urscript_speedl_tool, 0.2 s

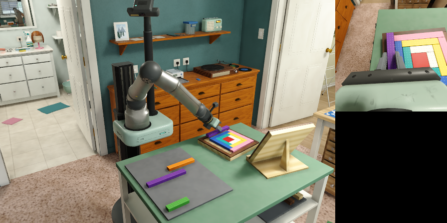R 282 718 1409, 56 71 43, 61 0 -79, 23. Base. Camera 783, -1 40 92, 100 2 0

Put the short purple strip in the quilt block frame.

speedl(in_tool([-0.017, 0.003, 0.015, 0.03, 0.00, -0.03]), a=5)
rq_move(227)
set_base([0.000, 0.000, 0.00])
